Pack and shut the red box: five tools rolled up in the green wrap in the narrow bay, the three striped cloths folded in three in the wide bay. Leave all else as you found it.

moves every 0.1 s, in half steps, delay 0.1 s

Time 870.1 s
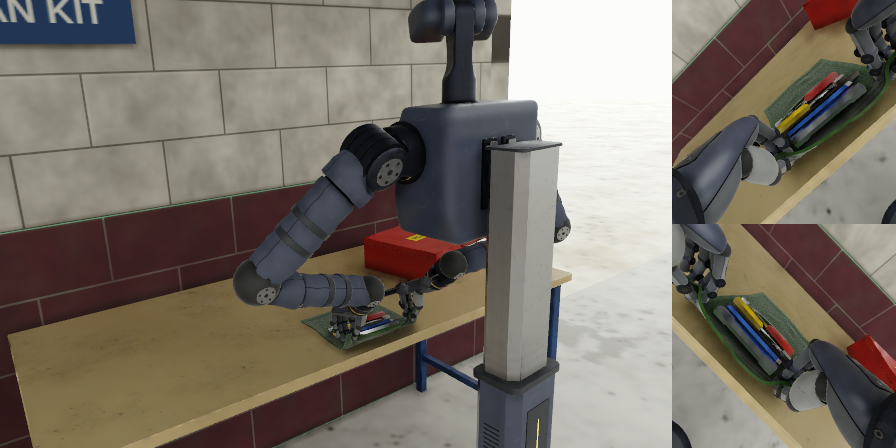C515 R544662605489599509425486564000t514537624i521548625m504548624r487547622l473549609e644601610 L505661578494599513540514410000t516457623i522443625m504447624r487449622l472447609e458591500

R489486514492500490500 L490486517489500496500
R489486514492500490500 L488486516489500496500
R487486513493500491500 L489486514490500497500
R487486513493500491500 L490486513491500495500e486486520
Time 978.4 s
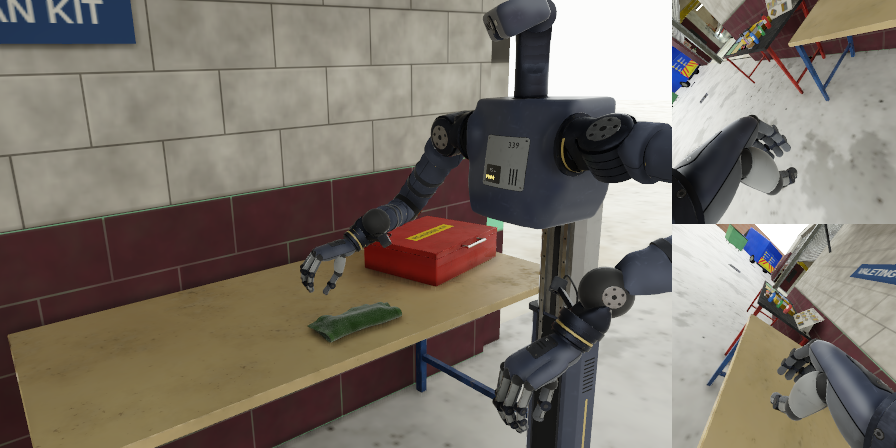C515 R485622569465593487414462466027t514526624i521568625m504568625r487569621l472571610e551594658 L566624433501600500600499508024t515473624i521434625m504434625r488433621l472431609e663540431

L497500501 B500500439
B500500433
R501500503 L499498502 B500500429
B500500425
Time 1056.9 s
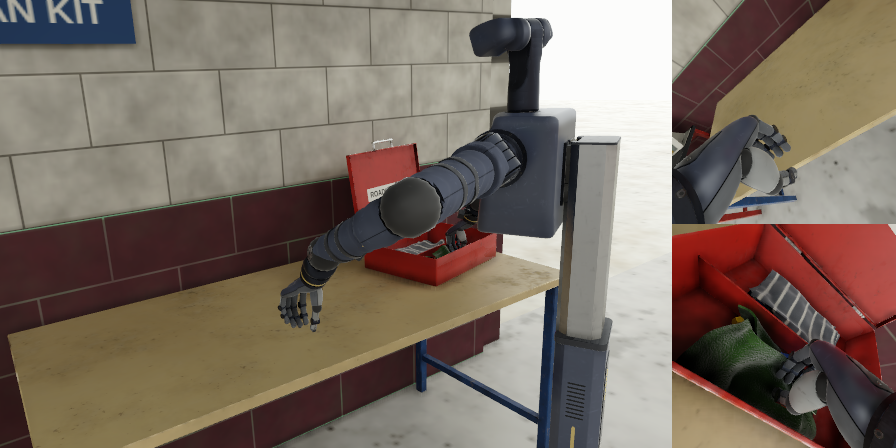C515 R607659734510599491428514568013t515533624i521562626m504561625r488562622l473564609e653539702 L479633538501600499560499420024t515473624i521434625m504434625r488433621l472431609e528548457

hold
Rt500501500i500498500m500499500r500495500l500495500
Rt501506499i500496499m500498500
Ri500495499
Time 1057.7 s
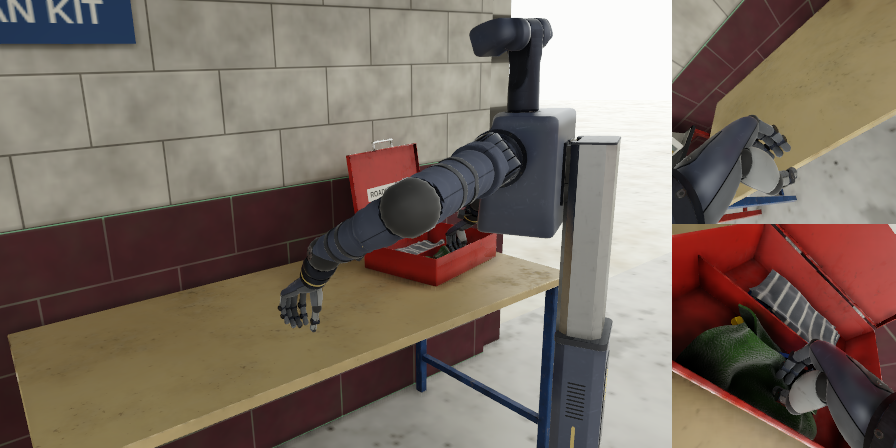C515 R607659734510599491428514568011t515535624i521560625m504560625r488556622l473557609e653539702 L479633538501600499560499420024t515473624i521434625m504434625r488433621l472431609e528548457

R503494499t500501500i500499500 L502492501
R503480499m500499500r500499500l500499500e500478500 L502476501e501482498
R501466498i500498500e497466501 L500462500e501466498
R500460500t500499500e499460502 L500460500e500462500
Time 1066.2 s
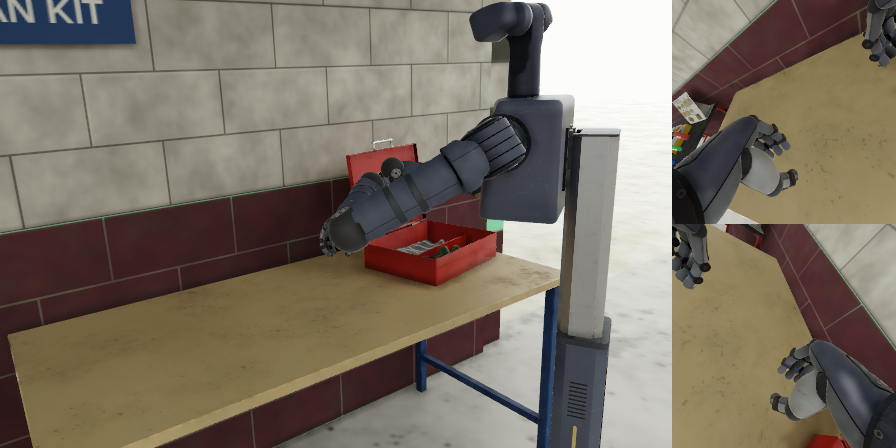C515 R513615666500600500401500512030t515525624i521569625m504569625r488570622l473572609e614584687 L498615613500600500591500459030t515475624i521431625m504431625r488430622l472428609e505575525

B500500549
B500500556
B500500562
R499498497 B500500567
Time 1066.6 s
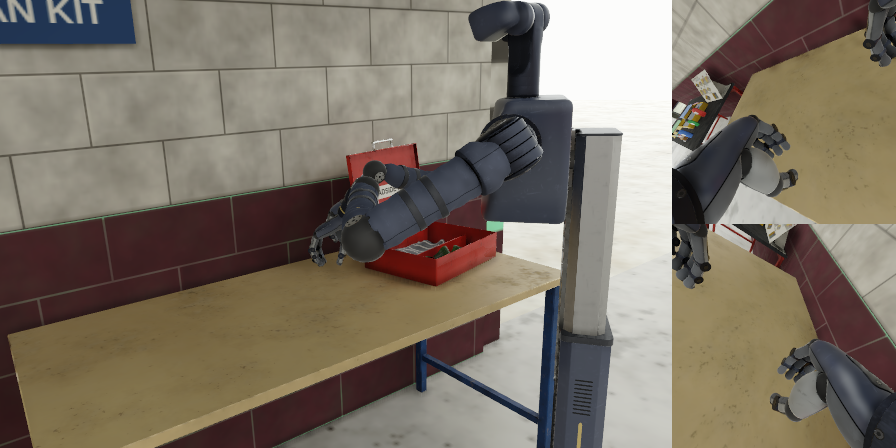C515 R499615648500600500400500496030t515525624i521569625m504569625r488570622l473572609e596584685 L492615593500600500597500474030t515475624i521431625m504431625r488430622l472428609e512575509

L499500497 B500500571
R499500497 B500500575
B500500579
L501498498 B500500581
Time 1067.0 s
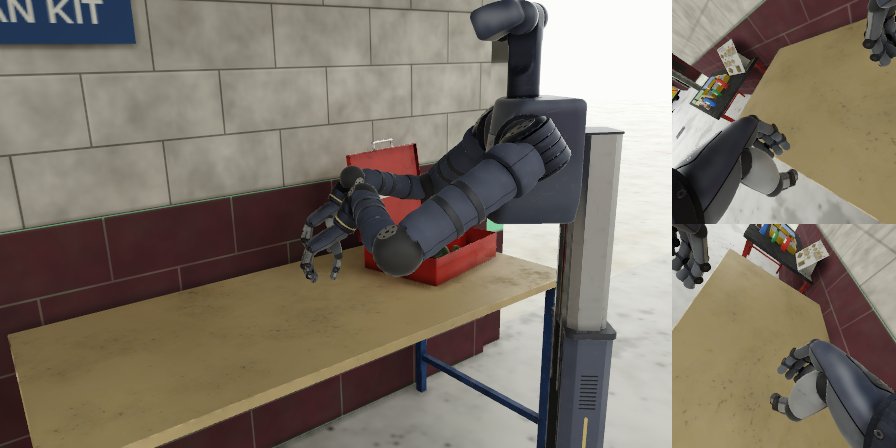C515 R483615619500600500403500474030t515525624i521569625m504569625r488570622l473572609e571584677 L488615565501600500600499496030t515475624i521431625m504431625r488430622l472428609e526575487

B500500582
B500500582
B500500581
B500500579
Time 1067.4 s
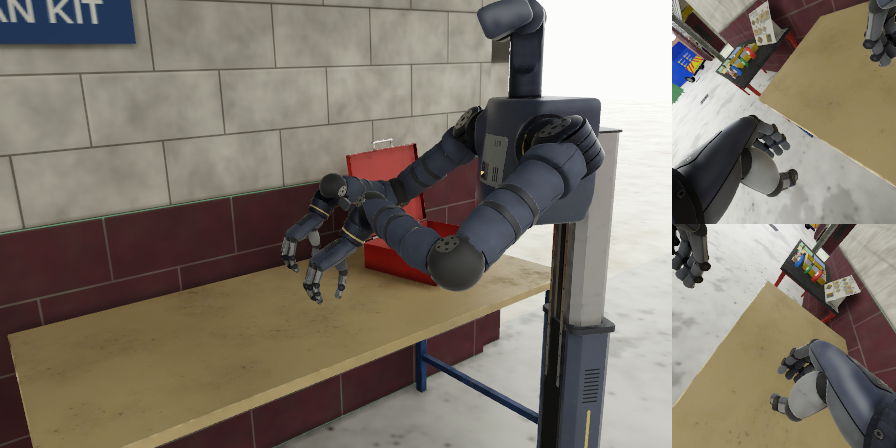C515 R474615584500600500413500451030t515525624i521569625m504569625r488570622l473572609e544584662 L492615532501600500598499521030t515475624i521431625m504431625r488430622l472428609e548575466

B500500577
B500500573
B500500568
B500500563
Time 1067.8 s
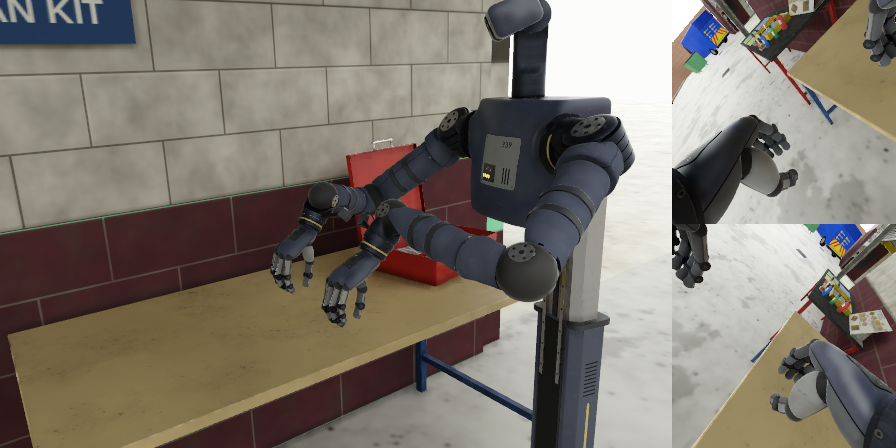C515 R473615550500600500426500432030t515525624i521569625m504569625r488570622l473572609e524584642 L503615504501600500590499543030t515475624i521431625m504431625r488430622l472428609e573575453

L501500503 B500500558
B500500551
B500500543
R501500503 L499500502 B500500535
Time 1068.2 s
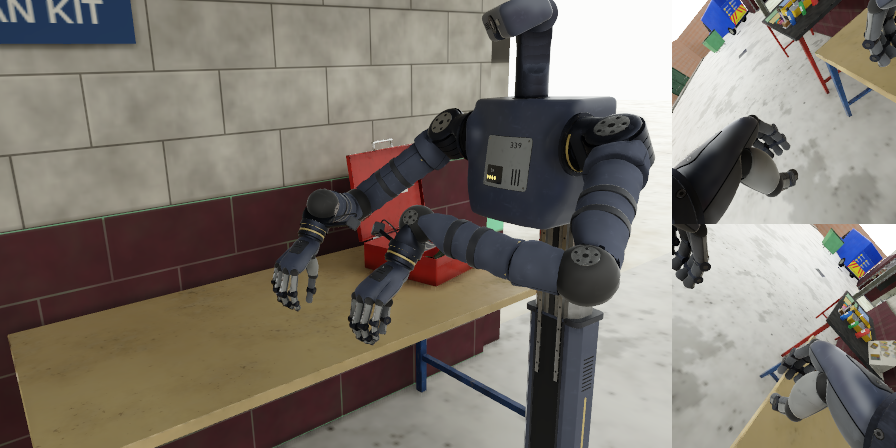C515 R478615526500600500439500421030t515525624i521569625m504569625r488570622l473572609e511584624 L515615486500600500582499557030t515475624i521431625m504431625r488430622l472428609e594575446

B500500527
B500500519
R498500503 B500500511
L498498503
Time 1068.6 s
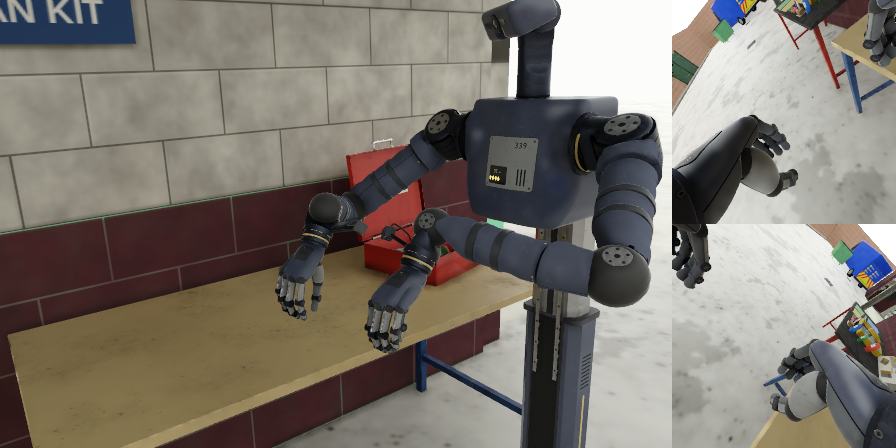C515 R481615515500600500445500417030t515525624i521569625m504569625r488570622l473572609e507584614 L521615478500600500577499563030t515475624i521431625m504431625r488430622l472428609e604575445

hold
L499500502
hold
hold
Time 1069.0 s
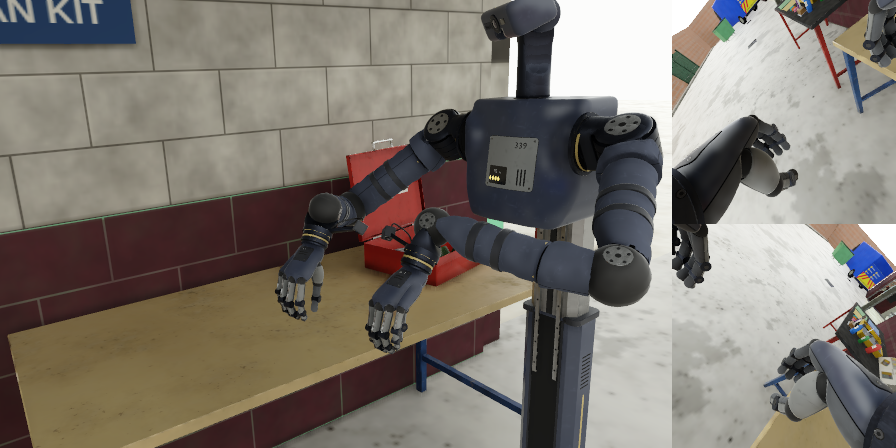C515 R481615515500600500445500416030t515525624i521569625m504569625r488570622l473572609e506584614 L521615478501600500577500564030t515475624i521431625m504431625r488430622l472428609e604575445

hold
B498500500
B490500499
B477500498
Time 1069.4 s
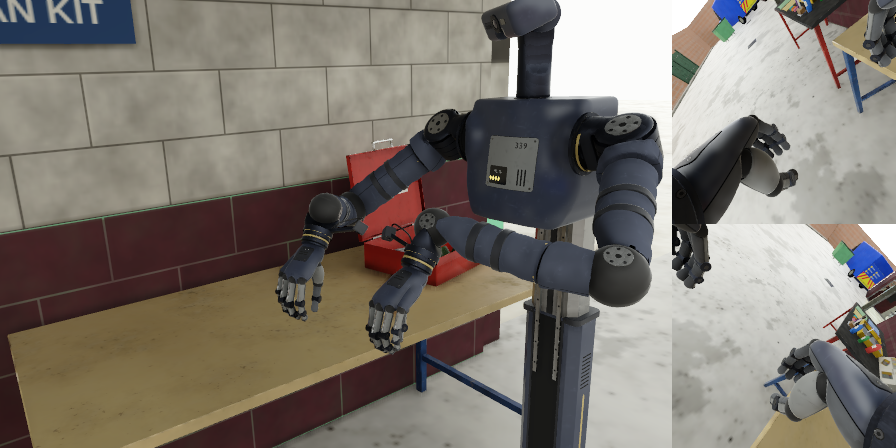C515 R481615516500600500445500416030t515525624i521569625m504569625r488570622l473572609e507584614 L521615478501600500577499564030t515475624i521431625m504431625r488430622l472428609e605575445

B465500498
B455500497
B446500496
B440500495
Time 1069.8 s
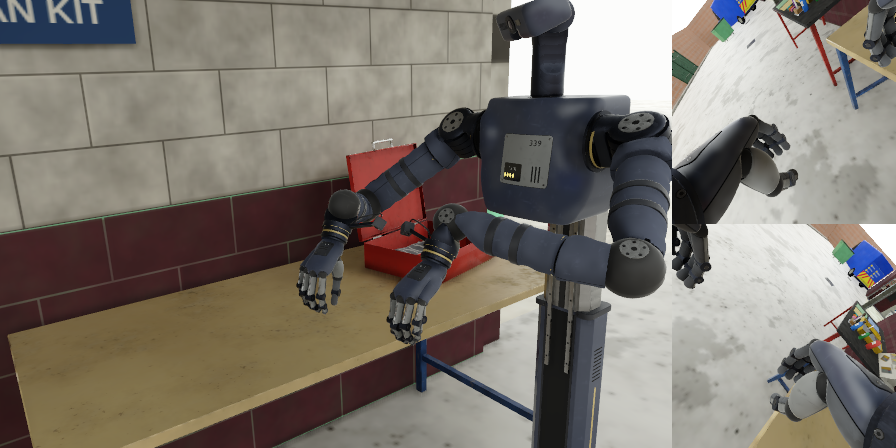C515 R494615526500600500445500417030t515525624i521569625m504569625r488570622l473572609e518584623 L534615489501600500578499563030t515475624i521431625m504431625r488430622l472428609e615575453

B437500495
B436500495
B438500495
B443501495
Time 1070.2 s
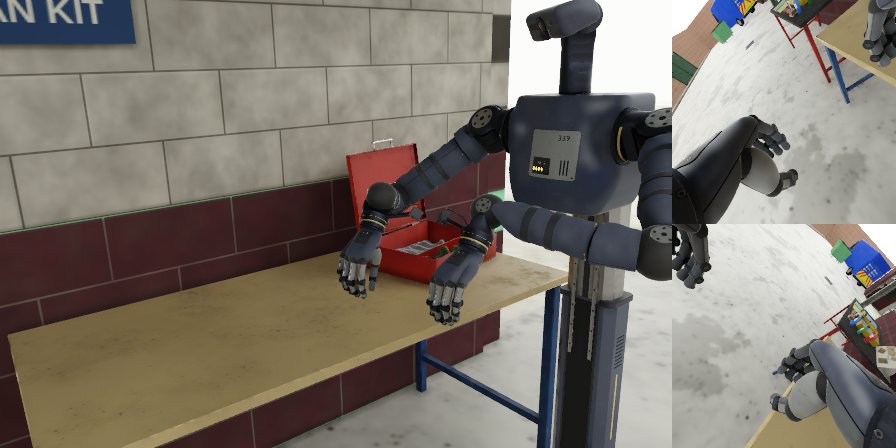C515 R516615544500600500443500418030t515525624i521569625m504569625r488570622l473572609e541584640 L555615506501600500578499562030t515475624i521431625m504431625r488430622l472428609e635575469

B449501495
B458500498
B469500500
B481500499
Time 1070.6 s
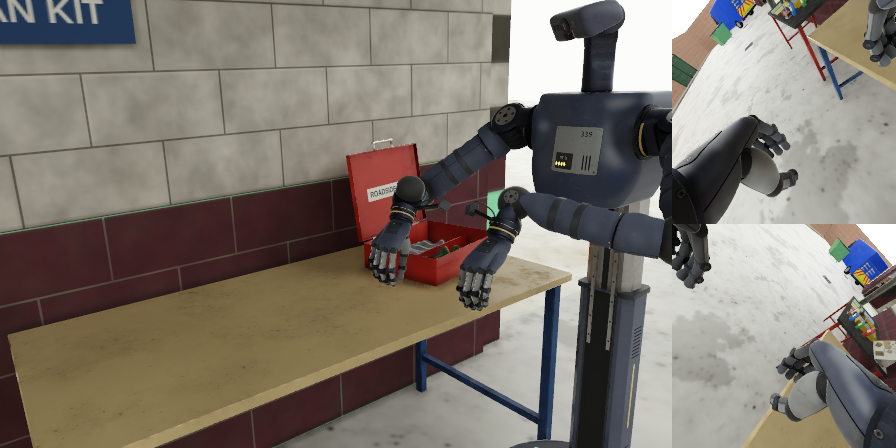C515 R533614559500600499442499418030t515525624i521569625m504569625r488570622l473572609e560584655 L572614520500600500579500561030t515475624i521431625m504431625r488430622l472428609e652575482

hold
hold
B500500500
B499500498
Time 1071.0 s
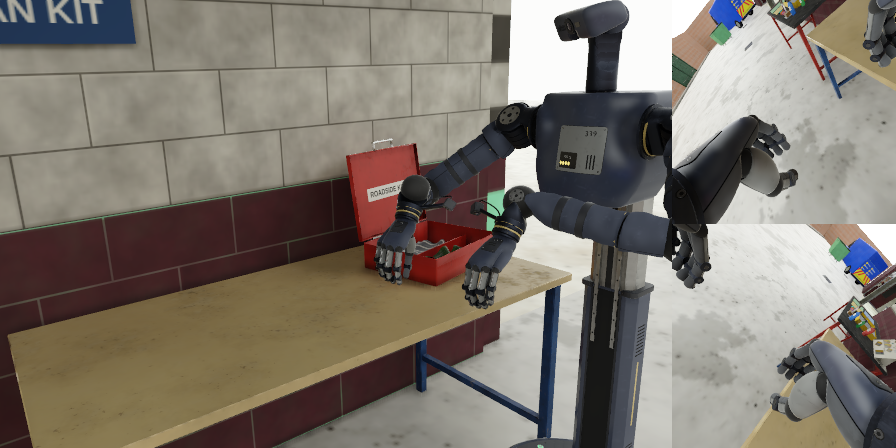C515 R535615560500600500442500418030t515525624i521569625m504569625r488570622l473572609e564584657 L574615522500600500579500561030t515475624i521431625m504431625r488430622l472428609e656575485

B499500493
B500500486
B500500479
B500500473
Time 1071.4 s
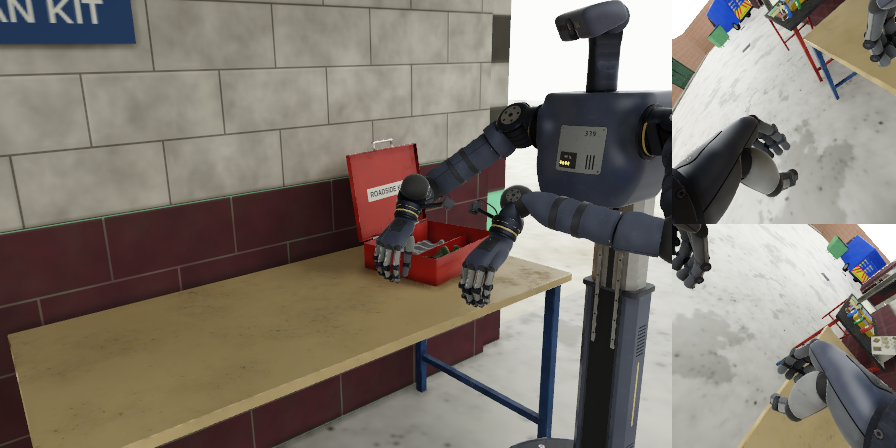C515 R535614564500600500440500420030t515525624i521569625m504569625r488570622l473572609e565584660 L572614525500600500581500559030t515475624i521431625m504431625r488430622l472428609e654575486

R496502502 B500500466
L499500502 B500500460
B500500454
L502498504 B500500448
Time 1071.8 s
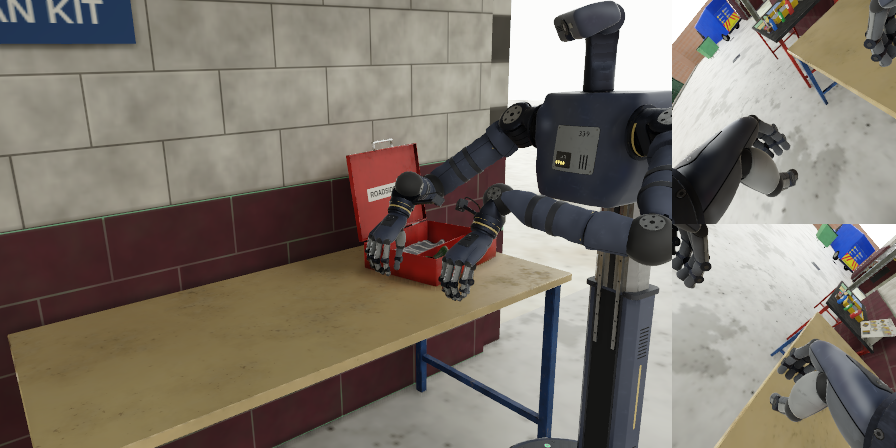C515 R531615580500600500432500427030t515525624i521569625m504569625r488570622l473572609e571584671 L564615536501600500587499549030t515475624i521431625m504431625r488430622l472428609e642575488

B500500443
L499500502 B500500438
R499500502 B500500434
R501500503 B500500430
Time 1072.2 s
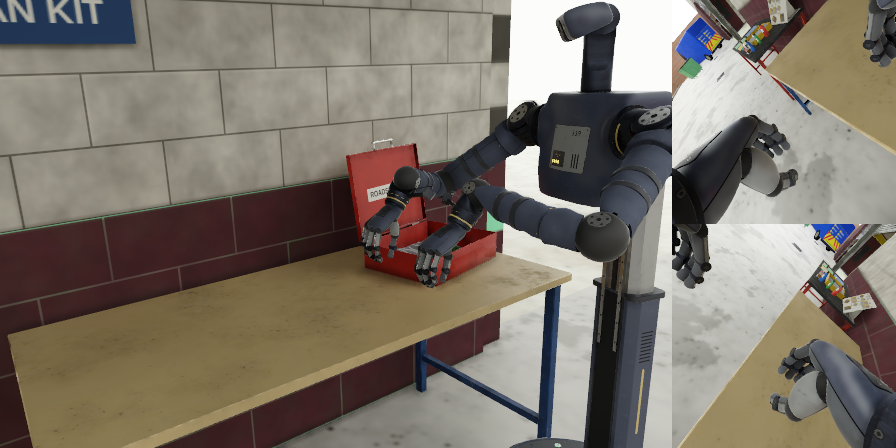C515 R528615606500600500420500440030t515525624i521569625m504569625r488570622l473572609e584584687 L553615557501600500594499533030t515475624i521431625m504431625r488430622l472428609e623575496

B500500426
L501500503 B500500423
B500500421
B500500419
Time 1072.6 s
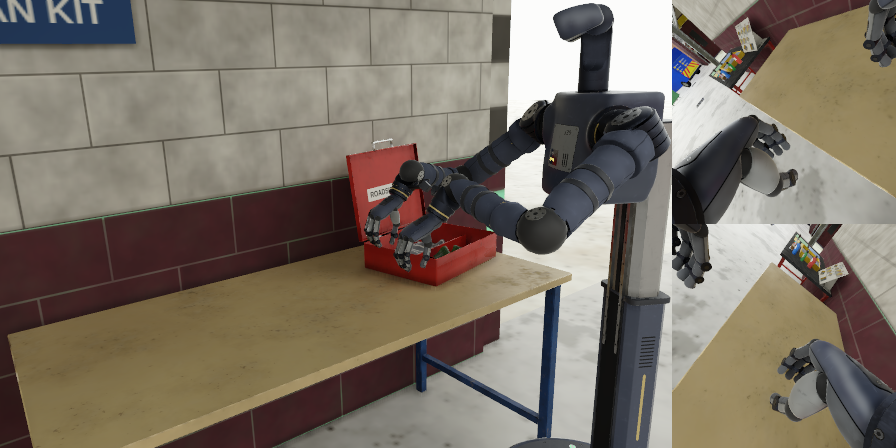C515 R533615639500600500408500460030t515525624i521569625m504569625r488570622l473572609e605584705 L546615586501600500599499511030t515475624i521431625m504431625r488430622l472428609e600575510

B500500417
B500500416
B500500415
B500500415
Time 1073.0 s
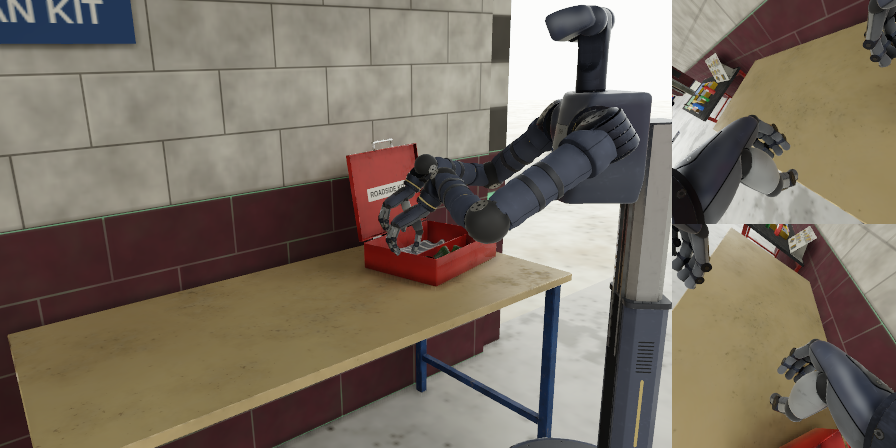C515 R546615674500600500401500484030t515525624i521569625m504569625r488570622l473572609e632584720 L545615619501600500599499486030t515475624i521431625m504431625r488430622l472428609e579575532

B500500416
B500500418
B500500420
B500500423
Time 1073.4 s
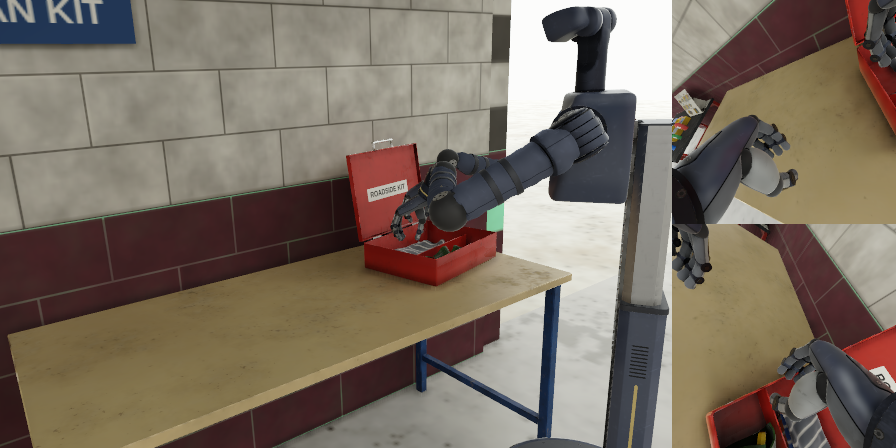C515 R568615704500600500400500510030t515525624i521569625m504569625r488570622l473572609e663584727 L553615651500600499592499461030t515475624i521431625m504431625r488430622l472428609e564575559

B500500426
B500500429
B500500433
B500500437
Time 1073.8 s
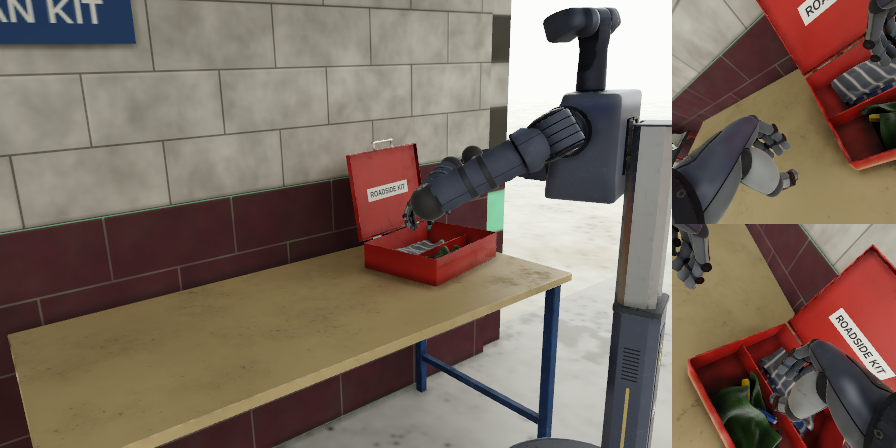C515 R592615725500600500405500531030t515525624i521569625m504569625r488570622l473572609e691584726 L567615677500600499581499442030t515475624i521431625m504431625r488430622l472428609e556575585

L499498497 B500500442
B500500448
B500500454
L498500499 B500500459
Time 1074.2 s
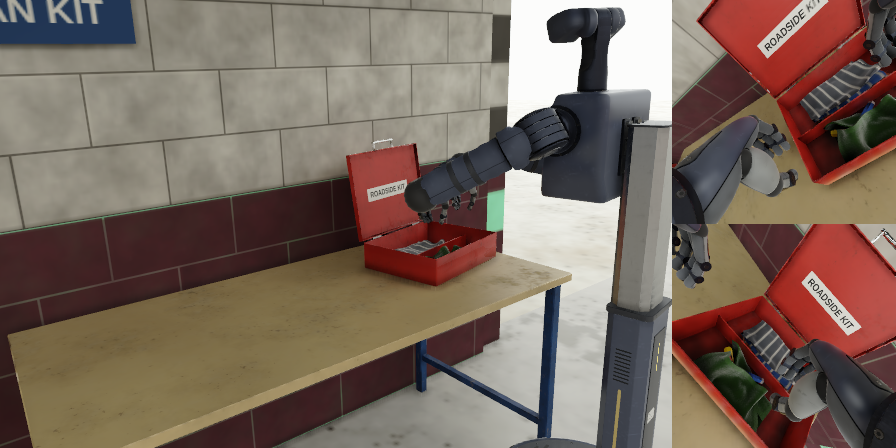C515 R614615738500600500412500547030t515525624i521569625m504569625r488570622l473572609e712584721 L581615694500600499570499429030t515475624i521431625m504431625r488430622l472428609e555575606

R498500499 B500500465
B500500471
R498498499 B500500478
R497498498 B500500485
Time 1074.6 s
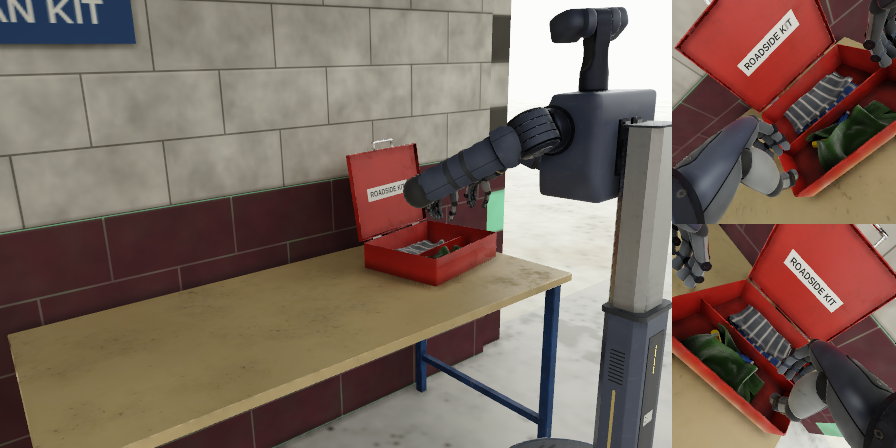C515 R628615743500600500417500556030t515525624i521569625m504569625r488570622l473572609e725584717 L590615704500600499563499422030t515475624i521431625m504431625r488430622l472428609e555575619

L498500496 B500500492
hold
hold
hold
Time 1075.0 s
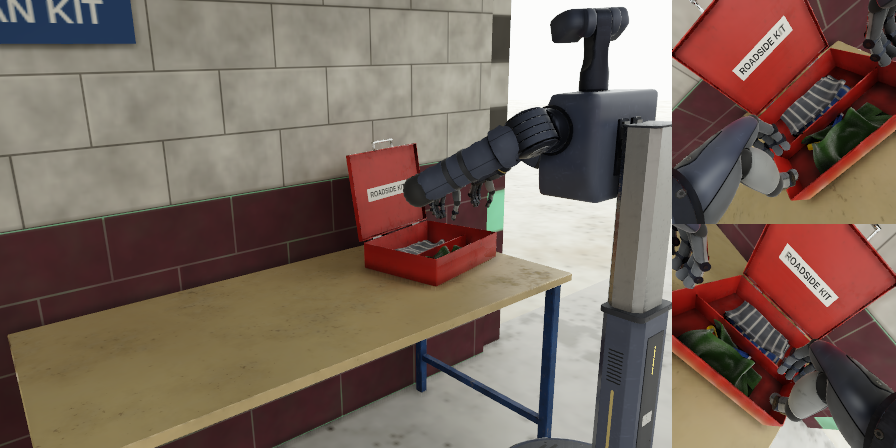C515 R631615744500600500418500558030t515525624i521569625m504569625r488570622l473572609e728584715 L592615705500600499561500421030t515475624i521431625m504431625r488430622l472428609e556575623

hold
R497506501501492503500t500499500i500501500m500501500r500501500l500501500
R493514503500482507500
R492522505501474510500m500501500
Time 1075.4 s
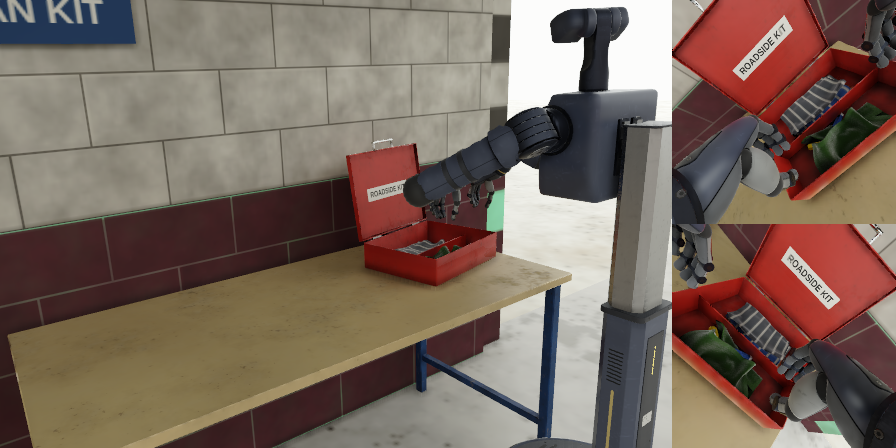C515 R630616744498600500416499554030t515524624i521570625m504570625r488570622l473572609e728584715 L592615705500600499561499421030t515475624i521431625m504431625r488430622l472428609e556575623

R490526506501470510500
R490528506500468512500
R487526506502468513500
R489526507502468513500
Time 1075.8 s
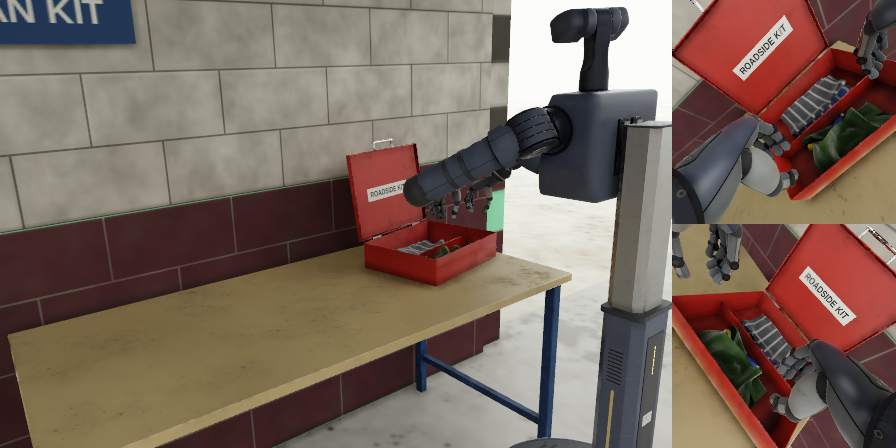C515 R627621745490600499406491533031t515524624i521570625m504570625r488571622l473573609e730584715 L592615705500600499561500421030t515475624i521431625m504431625r488430622l472428609e556575623

R487526506502468513500
R487526506502468513500
R488528505502468513500
R489528507502468513500
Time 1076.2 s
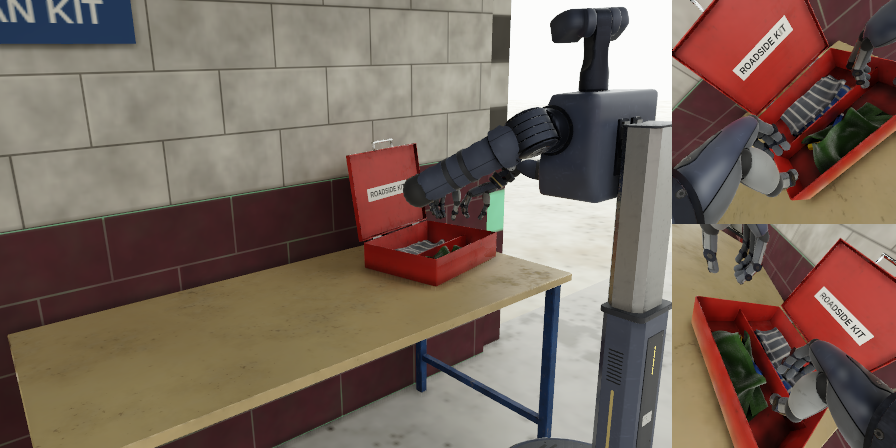C515 R624627746482598497402482510031t515524624i521570625m504570625r488571622l473573609e729584715 L592615705500600499561500421030t515475624i521431625m504431625r488430622l472428609e556575623

R489528507502466513500
R489526507503466511500
R487526506503468511500
R487528506502468513500
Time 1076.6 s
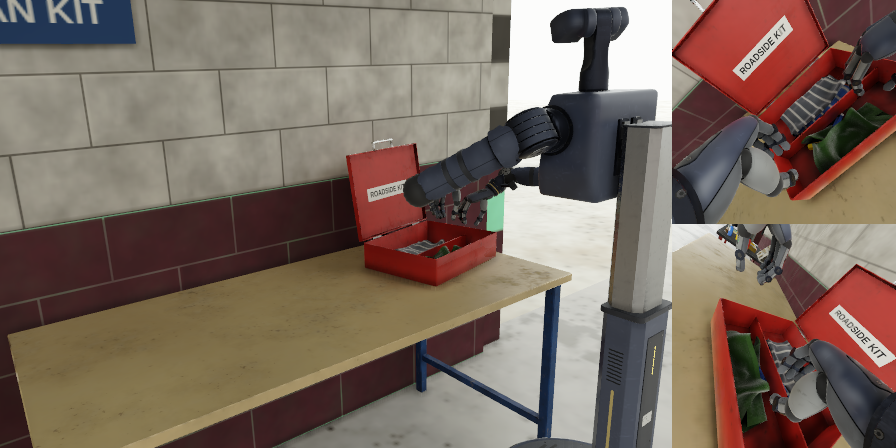C515 R621633748474596493405473485031t515524624i521570625m504570625r488571622l473573609e722587714 L592615705500600499561500421030t515475624i521431625m504431625r488430622l472428609e556575623

R487530506502468513500
R485540502501470510500
R483550497499472509500
R484556495498476508500
